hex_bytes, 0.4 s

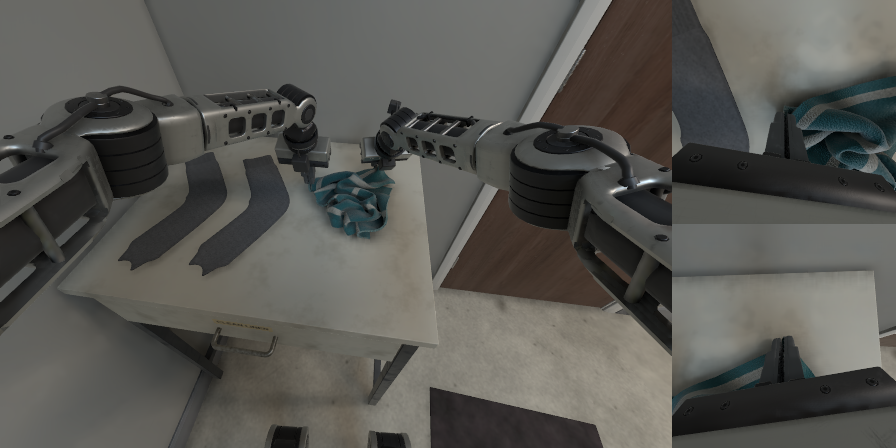R 107 426 595, -7 79 61, 99 0 11, 4. L -66 424 523, 4 97 24, 99 0 -15, 2. Base. Head 3 49. Camera 587, 0 75 66, 100 0 0

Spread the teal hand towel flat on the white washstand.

9088985AF7A777D88CFFF92C8085C27FD918800FFF800800800800800
